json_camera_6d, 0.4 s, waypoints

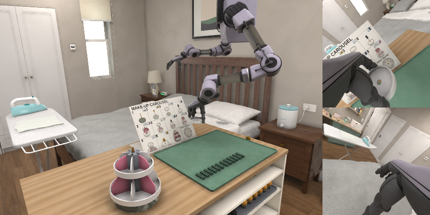R 114 -336 1963, -15 95 27, -97 -20 15, 96, tips 15 -12 123, 26 105 124, 5 106 125, -16 106 122, -40 102 103. L 215 68 1314, 5 96 27, 55 20 -81, 87, tips 14 3 125, 25 -101 126, 5 -98 126, -12 -43 56, -28 -40 50. Base. Camera 603, -4 -96 -26
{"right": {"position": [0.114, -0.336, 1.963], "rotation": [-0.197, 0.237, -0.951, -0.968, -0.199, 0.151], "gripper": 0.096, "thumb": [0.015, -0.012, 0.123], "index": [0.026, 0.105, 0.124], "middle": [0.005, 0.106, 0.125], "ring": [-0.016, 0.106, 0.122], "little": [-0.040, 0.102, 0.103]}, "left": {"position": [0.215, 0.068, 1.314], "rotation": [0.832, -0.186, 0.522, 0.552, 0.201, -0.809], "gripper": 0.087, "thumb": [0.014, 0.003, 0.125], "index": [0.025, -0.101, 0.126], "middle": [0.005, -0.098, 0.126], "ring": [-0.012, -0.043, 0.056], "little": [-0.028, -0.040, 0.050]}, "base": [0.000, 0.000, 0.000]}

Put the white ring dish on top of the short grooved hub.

{"right": {"position": [0.114, -0.336, 1.964], "rotation": [-0.195, 0.239, -0.951, -0.969, -0.197, 0.150], "gripper": 0.096, "thumb": [0.015, -0.012, 0.123], "index": [0.026, 0.105, 0.124], "middle": [0.005, 0.106, 0.125], "ring": [-0.016, 0.106, 0.122], "little": [-0.040, 0.102, 0.103]}, "left": {"position": [0.121, 0.057, 1.238], "rotation": [0.510, -0.248, 0.824, 0.859, 0.104, -0.501], "gripper": 0.072, "thumb": [0.016, -0.012, 0.127], "index": [0.025, -0.096, 0.127], "middle": [0.005, -0.093, 0.126], "ring": [-0.012, -0.043, 0.056], "little": [-0.027, -0.040, 0.051]}, "base": [0.000, 0.000, 0.000]}
